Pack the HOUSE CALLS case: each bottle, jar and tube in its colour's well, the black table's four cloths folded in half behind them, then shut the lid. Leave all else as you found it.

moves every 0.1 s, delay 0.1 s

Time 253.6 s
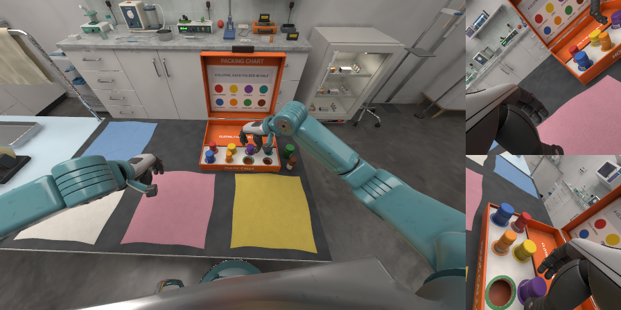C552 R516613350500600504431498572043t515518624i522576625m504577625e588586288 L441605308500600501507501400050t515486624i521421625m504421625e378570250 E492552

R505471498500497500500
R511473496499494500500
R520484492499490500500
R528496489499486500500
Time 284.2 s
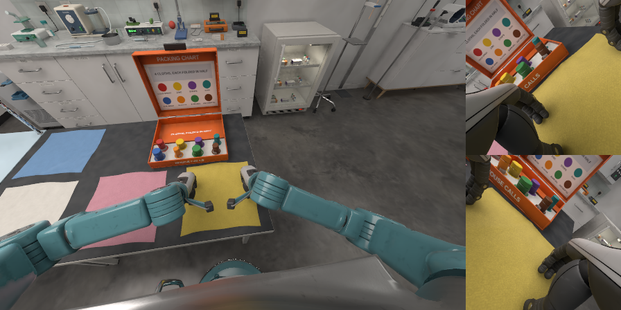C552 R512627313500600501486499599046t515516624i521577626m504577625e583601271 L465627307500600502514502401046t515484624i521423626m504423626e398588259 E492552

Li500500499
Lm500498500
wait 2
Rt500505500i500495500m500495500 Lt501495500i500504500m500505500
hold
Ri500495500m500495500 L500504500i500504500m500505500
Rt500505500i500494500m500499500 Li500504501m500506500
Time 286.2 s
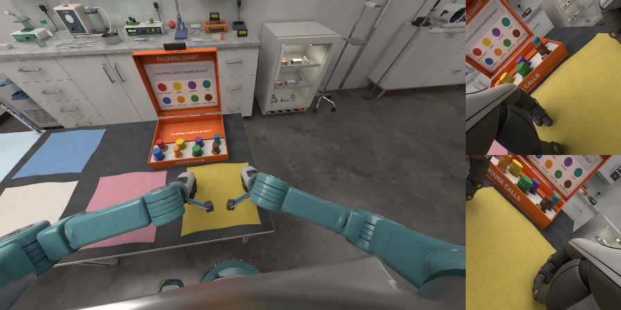C552 R512628313500600501486499599002t516540620i520550621m504565623e583601270 L465627307500600501514501401032t515481625i521441625m504428625e398588259 E492552

R500500500t499494504i501504503m500500502 L500500500500500500500i500505500
Rt499497503i500503503m500499502 Li500505500
Rt500500502i500499502m500497501 Li500505500
Rt500501501i500498501m500497501 Li500506499
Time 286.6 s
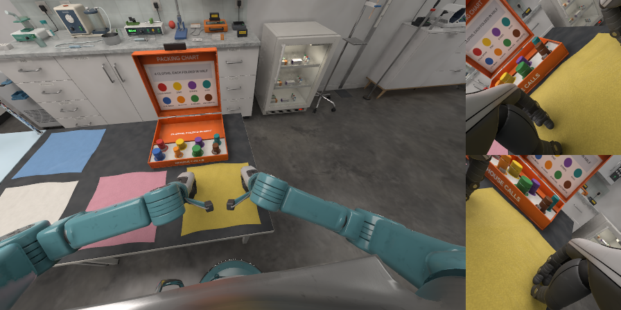C552 R512627313500600501486499599005t515538623i521552624m504562624e583601271 L465627307500600501514501401028t515480625i521447626m504428625e399588259 E492552

Rt500503501i500496500m500496501 Lt500496499i500502499
Rt500504500i500496499m500495500 Lt501488498i500506497m500503499
Rt500505500m500494500 Lt501479495i499510495m500507498
Rt500507499m500498499 Lt500498501i501499501m500502501
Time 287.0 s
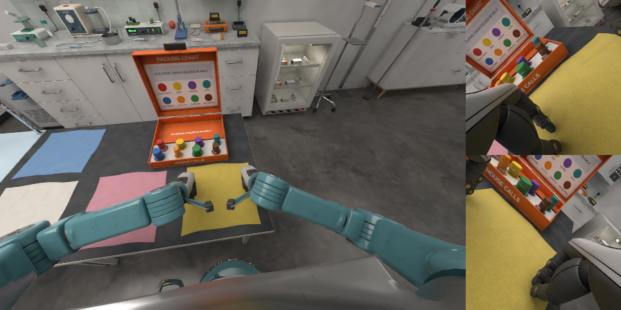C552 R512627313500600501486499599001t515538625i521549625m504560626e583601271 L465627307500600501514501401019t515476624i521455624m504428625e399588259 E492552

Rt500508499 Lt499500501m500503501
Rt500508499 Lt500499501m500502501
Rt500508499i500498500m500499500 Lt500496500i500493502m500505500
R501504501t501514495i499491497m500495499 Lt500495500i500497501m500505500
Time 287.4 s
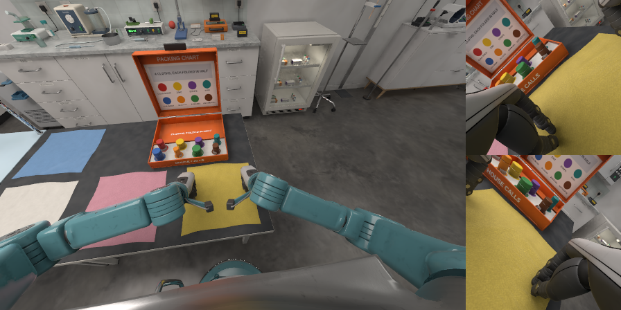C552 R512627313500600501486499599000t515540626i521550625m504558625e583601271 L465627307500600502514502401011t515470624i521456623m504433625e399588259 E492552

Rt503523490i498485494m500492497 Lt500495500m500505500
Rt504531486i497480490m501489495 Lt500496500m500505500
Rt504530487 Lt500495500m500505500
Lt500495500m500505500
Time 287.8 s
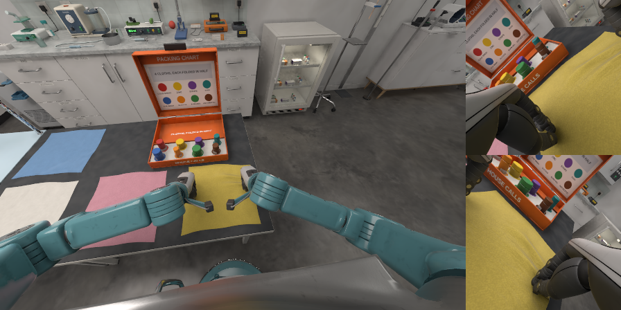C552 R511627313500600501486499599000t513544624i521549625m504551623e583601271 L465627307500600502514502401004t515466624i521455624m504439625e399588259 E492552

Ri497482491m500495498 Lt500494500m500505500
L500501501t500493499m500505500
L500503501t500492499m500505500
R501504502 L500504501t500491499m500505500
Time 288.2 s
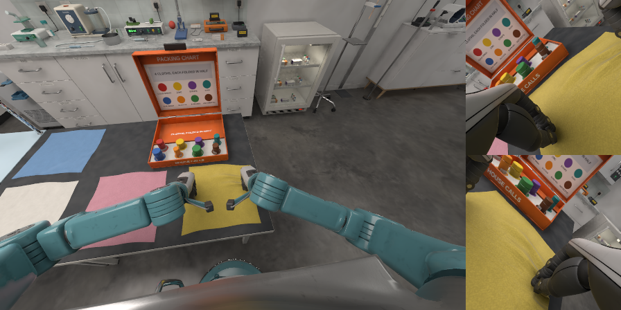C552 R511627313500600501486499599000t513545625i522548625m505551623e583601271 L465627307500600502514501401000t515464625i521454624m504445625e399588259 E492552

Lt501496499m500505500
L499505501m500505500
Lt502485495i499506497m500503498
L499504501t503475490i498512494m500504496
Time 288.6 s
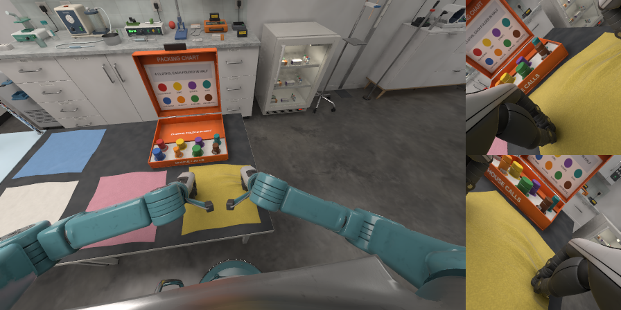C552 R511627313500600501486499599000t513545625i522548625m505551623e583601271 L465627307500600502514502401000t514464626i521453624m504451626e399588259 E492552

Lt504468487i498516492m501505496
hold
Li497513493
hold
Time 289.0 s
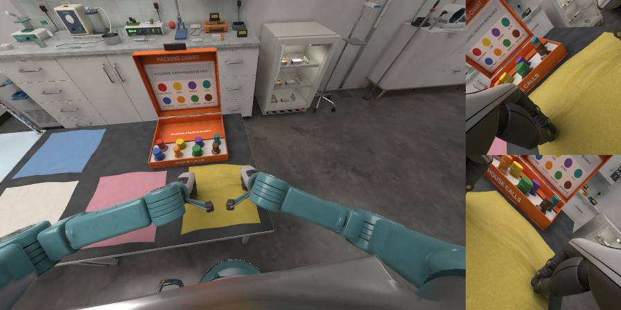C552 R511627313500600501486499599000t513545625i522548625m505551623e583601271 L465627307500600501514501401000t513460625i521456623m505453623e399588259 E492552

hold
Rt505529486i496480490 Lt506469485i497516491m500506496
Rt506531485i496479489m500494497 L499504502t506468484i497517490
Li497518490
Lm499507496
Lt506468484
hold
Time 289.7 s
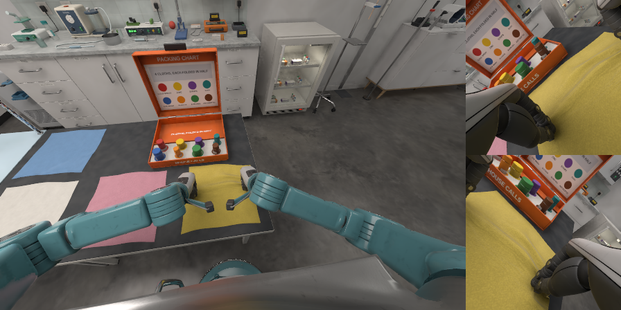C552 R511627313500600501486499599000t513546624i522547625m504551623e583601271 L465627307500600501514501401000t513459624i521455624m505452623e399588259 E492552

L498504502
hold
Rt506531485
L498505503
hold
R502505503t506532484m501493497 L498504502
hold
R502504503
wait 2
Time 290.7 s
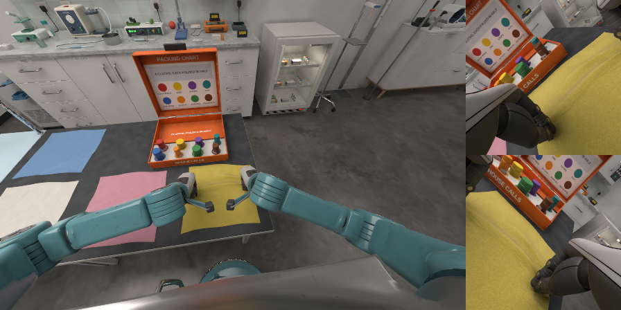C552 R511627313500600501486499599000t513546624i522547625m505551624e583601271 L465627307501600501514501401000t512458624i521455624m503453623e399589259 E492552

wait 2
R501501502 L498501502
R501498502 L498499502
R501495502 L498496502
R500493500 L499493500
R500493500 L500492500
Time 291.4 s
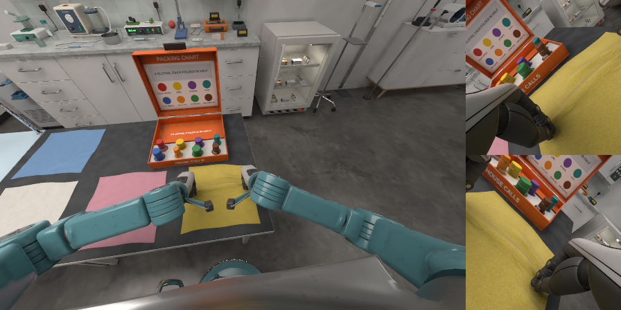C552 R512626313500600501486499599000t513546624i522547625m505551624e583601271 L465626307500600501514501401000t512457624i521455624m503452623e399588259 E492552

R500493501 L500493500
R500493500 L501493500t504496499i500497500m501498501
R500493499 L500493500t503499499i501496501m501497501
R500493500 L500493500t502496498i501498500m500498501
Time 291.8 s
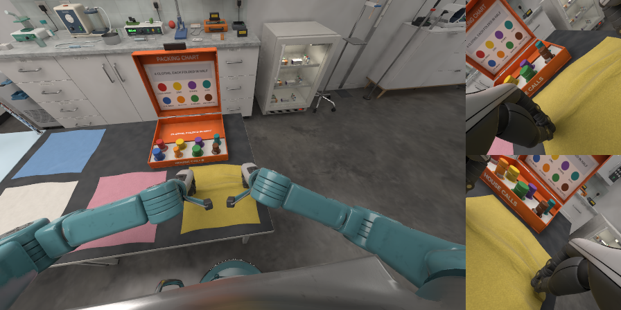C552 R512623313500600501486499599000t513547624i522547625m505551624e582601272 L465623307500600502514501401000t513458624i521452625m503451624e399588260 E492552

R500494500t502497500i499503501m499502501 L500494500t501497499
R499496500t503496500i500504501m498503502 Li500501500
Rt503500498i500501500m499502501 L500499500t501497499
Rt502502498 Lm501501500
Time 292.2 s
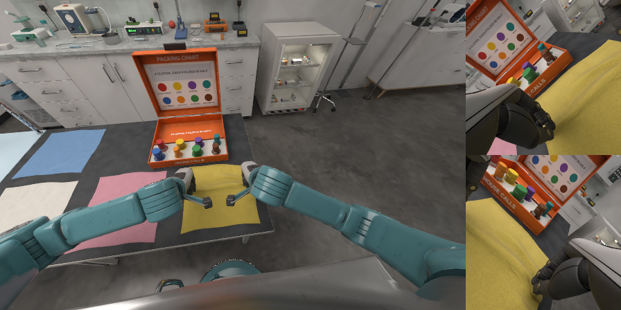C552 R512621313500600501486499599000t513542625i522550625m504553625e581601273 L465621307500600502514501401000t513458624i522450625m503450625e399587261 E492552

hold
Ri501503501
Rt502491501i503513503m500510502 Lt501508501i501490502m500489502
Rt502470502i502532504m500529502 Lt500530502i501470503m499474503
Rt502463502i503541502m500539500 Lt501543501i501458501m500458501
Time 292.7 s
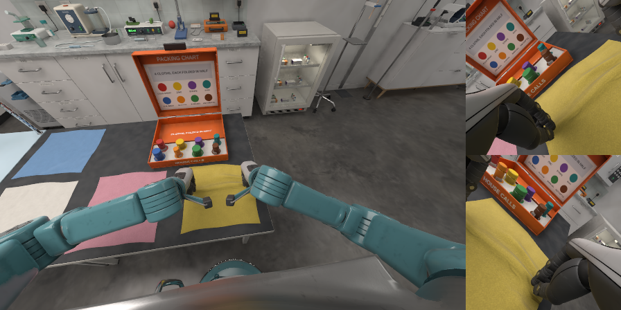C552 R512621313500600501486499599000t513541624i523551626m504556626e581601273 L465621307500600502514501401000t514459624i522448626m504448625e399587261 E492552

Rt501464499i500535499 Lt501536499i500469499m500467499
Ri498522497m500517498 Li498480497
Ri498515497 Lt501507499i498492498m501492498
Rt500497499i499513496
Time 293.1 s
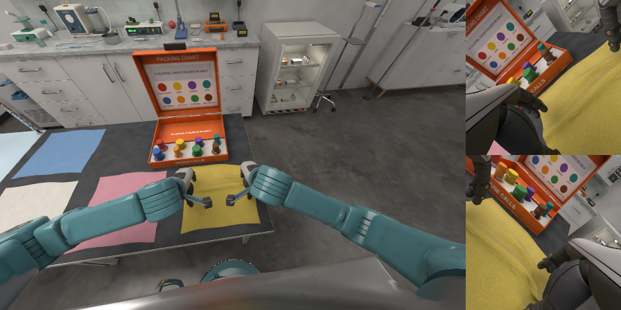C552 R512621313500600501486499599076t515500625i523588629m504594626e581601273 L465621307500600501514501401078t515501625i523408627m504407626e399587261 E492552

Ri499510497
Ri499507497 Lm500499500
Ri499504498
Ri500504498
R501501500i500504498 L500501500
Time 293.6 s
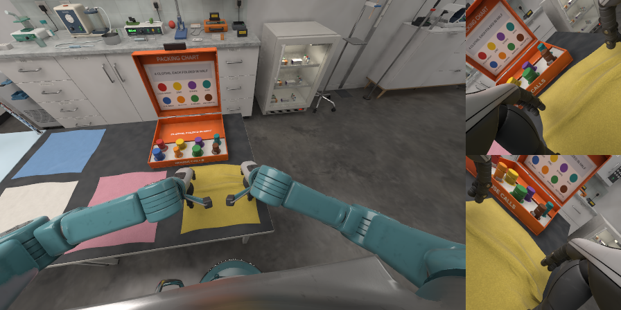C552 R512621313500600501486499599084t515497624i521596627m504596626e581601273 L465621307500600501514501401084t515503625i522404626m504403625e399587261 E492552

R501501499i500504498
R500501499i500504498 L500501500
R500502499i501504498 L500501501
R500502499i501504498 L500502501
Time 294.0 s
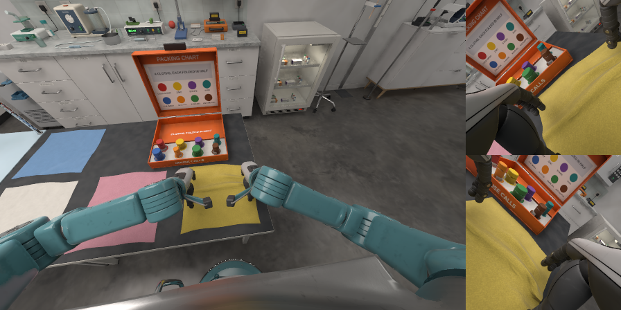C552 R512621313500600501486499599084t515497624i521595627m504596626e581601273 L465621307500600501514501401084t515503625i522404626m504403625e399587261 E492552

R500502499i500504498
Ri500505498 L500501500
R500502499i500505498 L500501501
L500502501
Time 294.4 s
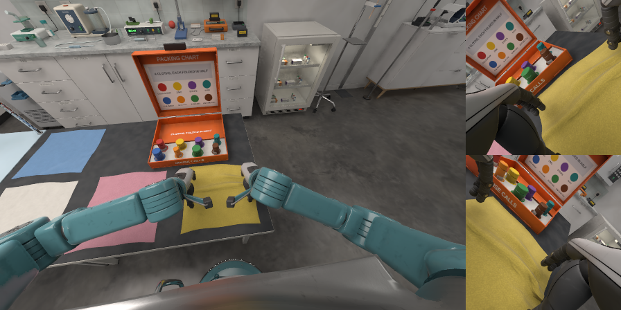C552 R512622312500600501486499599084t515497624i521595627m504596626e582601272 L465622307500600501514501401084t515503625i522404626m504403625e399587260 E492552

R500502499i500504498 L500502501499500500500
Ri500504498
R500501499i500504498
Ri500504498 L500501500
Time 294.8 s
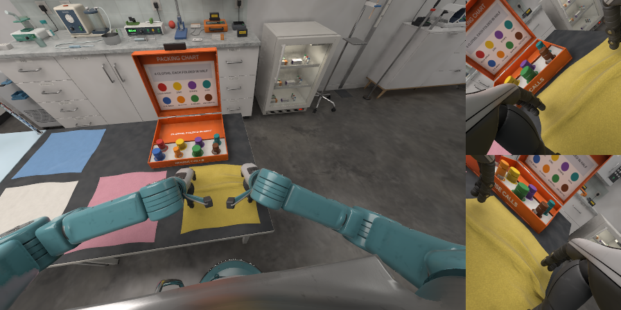C552 R512622312500600501486499599084t515497624i521595627m504596626e582601272 L465622308500600500514500401084t515503625i522404626m504403625e399587260 E492552

Ri501504498
R500501500i501504498
Ri500504498
Ri500504498
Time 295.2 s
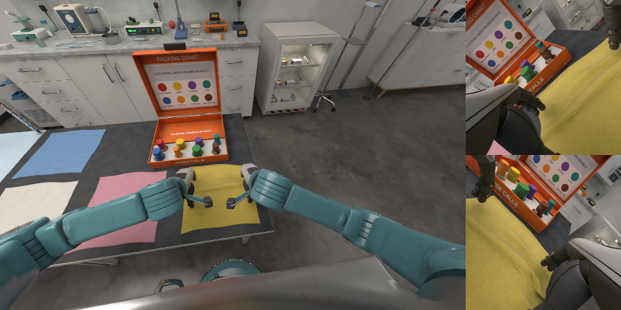C552 R512623312500600501486499599084t515497624i521595627m504596626e582601272 L465623308500600501514501401084t515503625i522404626m504403625e399587260 E492552

Ri500505498
Ri500505498
hold
Ri500504498
Ri501504498
Ri501504498
Ri500504498
Ri500504498
Ri500504498
Ri500504498
Ri500504498
R500503500i500504498 L500504500
R500507500i500505498 L500507500
R501509499 L499509500
R500508500500500501500 L499509500
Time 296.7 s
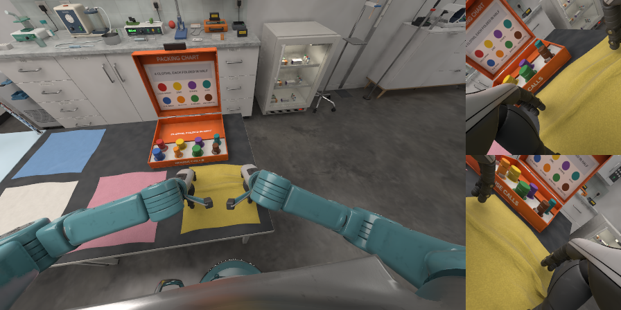C552 R512624312500600501486499599084t515497624i521595627m504596626e582601271 L465624308500600501514501401084t515503625i522404626m504403625e399588260 E492552

R500506500i501504498 L500506500
Ri501504498
Ri501504498
Ri500504498
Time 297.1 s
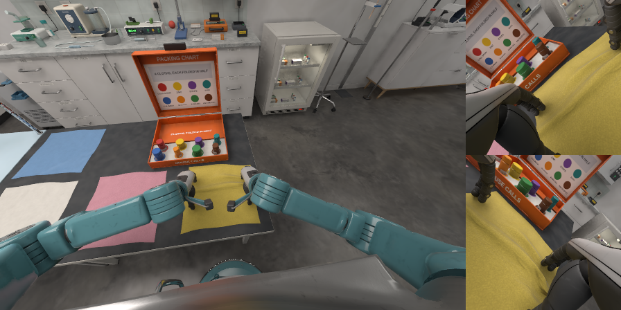C552 R512626312499600501486499599084t515497624i521595627m504596626e583602270 L464626308500600501514501401084t515503625i522404626m504403625e399588259 E492552

Ri500504498
R500501500i500504498 L500502500
R500503500i500504498 L500504500
R500504500i500504498 L500504500
R500504500i500505498 L500505500
R500505500i500507498 L500505500500500500500
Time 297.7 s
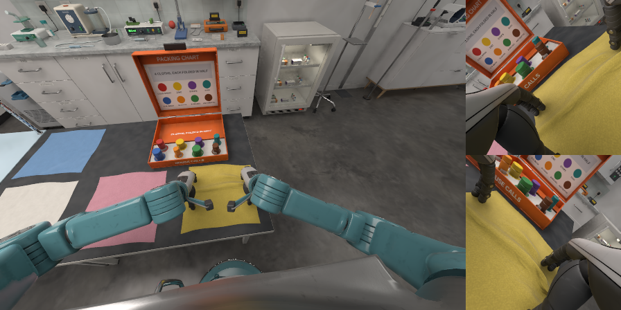C552 R512627312499600501486499599084t515497624i521595627m504597626e583602269 L464627308500600501514501401084t515503625i522404626m504403625e399589259 E492552

Ri500504498
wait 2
Lt500499500
hold
Rt500505501i500507498m501499500
Rt500510501i500504499m501498500
Rt500511501i500503499m501497500 Lt501498500
R500504501
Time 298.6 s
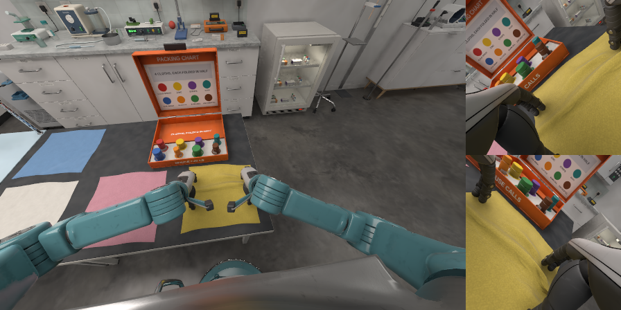C552 R512627312499600501486498599082t515499624i521597627m504596625e583602269 L464627308500600502514502401085t515503624i522404626m504403625e399589259 E492552

hold
Rt501507501 Lm500500501
Rt501505501i500504499
Rt500504501m500499500
Ri500505499
Ri500503499 Lt501497501
Rt501507500i501500500m500498500
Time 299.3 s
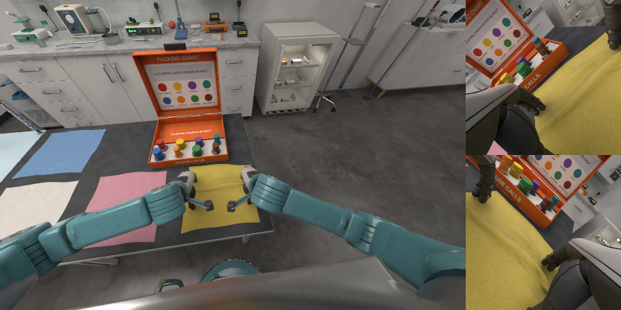C552 R512627312499600501486499599082t515500625i521599626m504595625e583602270 L465627308500600502514502401085t515503624i522404626m504404625e399589259 E492552

Ri500499500
hold
Ri500499500m500497500 Lt501496500i500501500m500502501
Rt501518501i500492502m500493501 Lt500495500i500504500m500505500
Rt502530499i500484503m500489500
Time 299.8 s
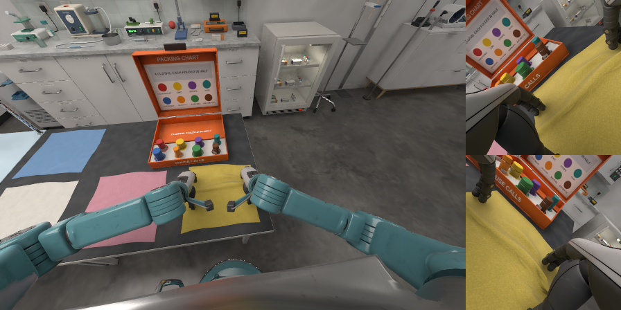C552 R512627312499600501486499599082t515500624i521599626m504595625e583602270 L464627308500600502514502401083t515503624i521405626m504404625e399589259 E492552

Rt502536497i499481503m500487500 Lt500494500i500504500m500505500
R501504501t502532496i500483501m500490499 Lt500493500i500504499m500501500
Rt502526494i500484497m500491499 L499505500t500492501i500502500m500503500
Rt500507497m500491499 Lt501479500i499510500m500508500
